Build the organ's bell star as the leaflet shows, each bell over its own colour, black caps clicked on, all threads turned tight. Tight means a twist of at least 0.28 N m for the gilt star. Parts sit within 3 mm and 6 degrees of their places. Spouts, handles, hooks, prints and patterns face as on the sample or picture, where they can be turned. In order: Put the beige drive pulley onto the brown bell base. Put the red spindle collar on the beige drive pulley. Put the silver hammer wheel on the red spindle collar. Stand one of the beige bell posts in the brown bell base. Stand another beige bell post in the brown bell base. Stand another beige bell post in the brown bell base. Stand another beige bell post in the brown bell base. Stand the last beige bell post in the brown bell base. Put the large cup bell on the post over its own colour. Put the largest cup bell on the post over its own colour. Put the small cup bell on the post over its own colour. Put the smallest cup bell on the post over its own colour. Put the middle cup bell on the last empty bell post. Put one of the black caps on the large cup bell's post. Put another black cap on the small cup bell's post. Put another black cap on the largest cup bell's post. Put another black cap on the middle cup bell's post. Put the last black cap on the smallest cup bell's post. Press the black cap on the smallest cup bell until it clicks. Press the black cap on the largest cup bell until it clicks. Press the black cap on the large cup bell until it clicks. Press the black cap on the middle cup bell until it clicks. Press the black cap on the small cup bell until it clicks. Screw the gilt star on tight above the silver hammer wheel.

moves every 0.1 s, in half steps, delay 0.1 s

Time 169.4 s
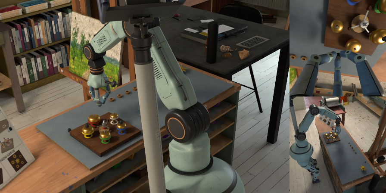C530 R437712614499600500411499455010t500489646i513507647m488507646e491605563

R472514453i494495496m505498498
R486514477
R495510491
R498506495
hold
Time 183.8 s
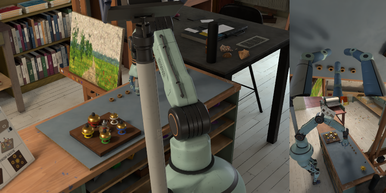C530 R482723661499600500407499463039t500473646i524514647m476514647e505617589

B500482500
B500479500
B500476500
B500473499
B500471499
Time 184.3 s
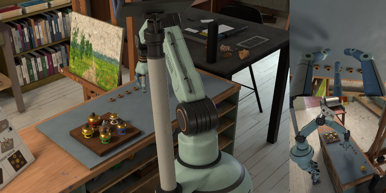C530 R490723669499600500407499463039t500473646i524514647m476514647e513617596

B500469500
B501467500
B501465500
B500463500
B500462500
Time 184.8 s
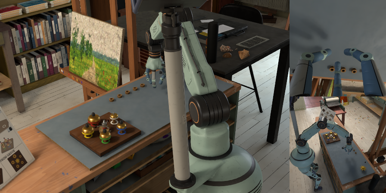C530 R503723681499600500407499463039t500473646i524514647m476514647e525617608

B500462499
B500462499
B500460500
B500460500
B500461500
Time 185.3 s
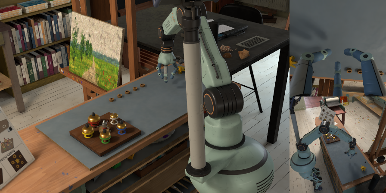C530 R518723696499600500407499464039t500473646i524514647m476514647e540617622

B500462500
B500462500
B500464499
B501465499
B501467500
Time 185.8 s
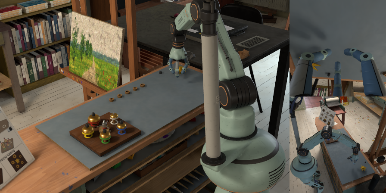C530 R534724710499600500407499464039t500473646i524514647m476514647e556617637

B500469500
B500472500
B500474500
B500477500
B500480499
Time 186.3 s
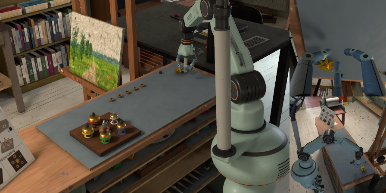C530 R545723721499600500407499464039t500473646i524514647m476514647e567617648

B500483499
B500485500
B500489500
B500492500
hold
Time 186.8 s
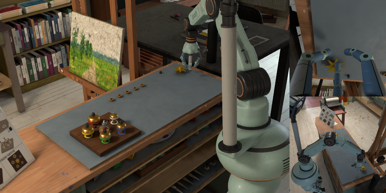C530 R551724727499600500407499464039t500473646i524514647m476514647e574617654

hold
hold
R498500499
hold
hold
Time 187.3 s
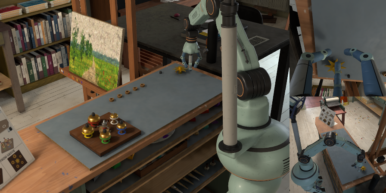C530 R551723727499600500407499464039t500473646i524514647m476514647e574617655

hold
R490486502t500498500i502501500m498501500
R476474510
R448472521t500498500i502501500
R420480529
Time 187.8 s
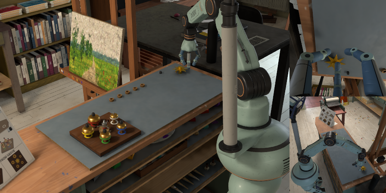C530 R547720728499600500407499464042t500471646i525514647m475514647e574617655

R408500533
R403520535
R405532535
R405534535502498501500
R412532532
